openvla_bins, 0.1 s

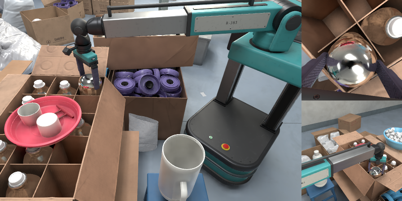R -302 -94 1010, -5 76 65, -72 -47 50, 110. Camera 1229, 5 -76 -65

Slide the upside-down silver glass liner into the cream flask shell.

128 128 128 128 128 128 199
